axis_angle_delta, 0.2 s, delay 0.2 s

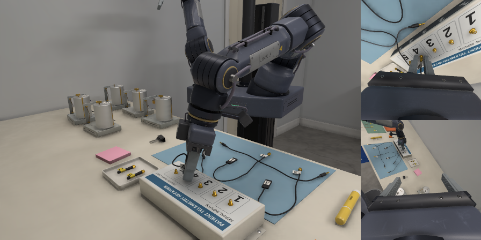R 388 -205 471, 68 43 -59, 71 -58 40, 110. L 698 232 58, 17 -20 -97, 76 65 -1, 15. Camera 1085 553 346, -72 -62 -32, -65 76 -4

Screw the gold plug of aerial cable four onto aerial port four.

right position: 0.0 0.0 0.0
left position: -0.1 -0.1 0.1; rotation: 0.01 0.00 1.00 44.1
